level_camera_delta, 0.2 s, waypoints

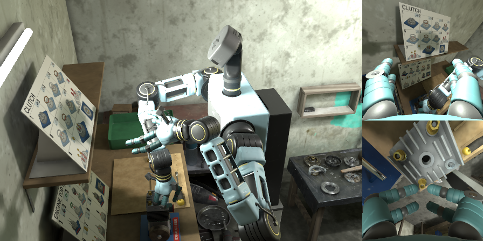R -83 1099 1070, 8 100 -5, 53 0 85, 13, tips 19 -14 109, 19 15 109, -19 14 109, -19 -15 109. L -136 665 953, -82 32 47, 41 -24 88, 112, tips 19 66 131, 19 -66 131, -19 -66 131, -19 66 131. Base. Camera 1305, -2 55 83, 100 3 0

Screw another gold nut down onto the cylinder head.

R500500499500500500498t500503500i500497500m500498500r500502500 L500500500500500500500 B500500500
